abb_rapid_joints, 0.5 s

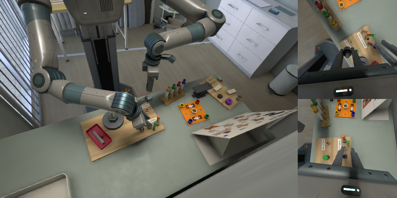R joints 54 10 -58 75 -112 79 -32, 652 82 134, -3 47 -88, 99 -10 -9, 28. L joints 75 38 -88 122 -105 90 154, 493 149 204, 1 0 -100, 95 -33 1, 31. Torso joints 810. Base. Camera 992 -122 847, -53 29 -80, 39 92 8
T_ROB_R: MoveAbsJ [53.9,9.8,-58.2,74.7,-112.2,79.2,-32.3], vmax, fine, tool0;
T_ROB_R: g_MoveTo 27.8;
T_ROB_L: MoveAbsJ [74.8,38.2,-87.9,121.5,-104.7,89.9,154.2], vmax, fine, tool0;
T_ROB_L: g_MoveTo 31.4;
Set_torso [810.4];
Set_base [0.0,0.0,0.0];

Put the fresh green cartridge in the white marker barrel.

T_ROB_R: MoveAbsJ [53.8,7.4,-58.4,72.9,-111.3,74.5,-41.5], vmax, fine, tool0;
T_ROB_L: g_MoveTo 0.0;
